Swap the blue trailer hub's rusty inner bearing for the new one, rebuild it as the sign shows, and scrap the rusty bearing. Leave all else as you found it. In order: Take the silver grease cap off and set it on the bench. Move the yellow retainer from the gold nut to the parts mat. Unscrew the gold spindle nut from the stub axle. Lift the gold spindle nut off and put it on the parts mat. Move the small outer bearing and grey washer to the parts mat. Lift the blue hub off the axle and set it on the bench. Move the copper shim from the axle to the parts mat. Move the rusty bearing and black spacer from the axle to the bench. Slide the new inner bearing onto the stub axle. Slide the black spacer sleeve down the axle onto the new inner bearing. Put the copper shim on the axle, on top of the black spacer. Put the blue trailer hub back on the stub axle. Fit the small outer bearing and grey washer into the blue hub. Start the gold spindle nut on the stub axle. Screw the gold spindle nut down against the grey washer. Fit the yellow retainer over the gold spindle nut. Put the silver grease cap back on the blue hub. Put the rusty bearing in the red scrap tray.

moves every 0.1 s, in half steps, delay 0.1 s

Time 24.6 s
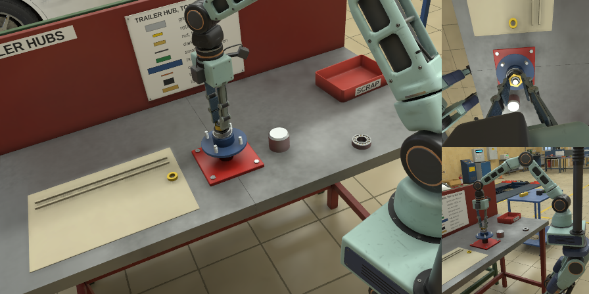C539 R484658476500600499438501578031e550552430

R502498499503392501500
R503498501503392501500
R503498501503394501500
R503498501502394499500
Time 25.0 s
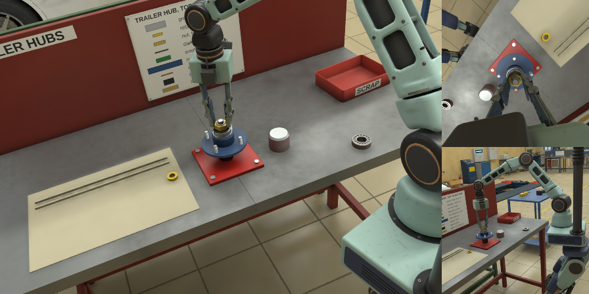C539 R484658475500600500400500509031e554553434

R503498501500418500500
R503498501500460500500
hold
hold
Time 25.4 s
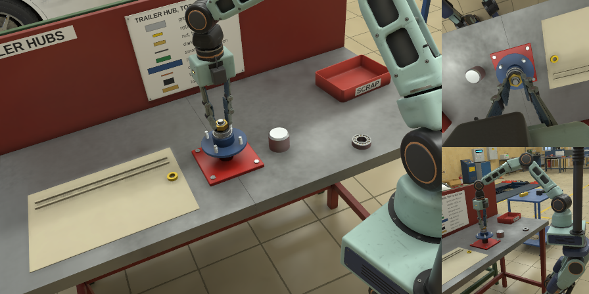C539 R484658475500600500408500462031e556555438

R502498499500502500517
hold
hold
R500502500
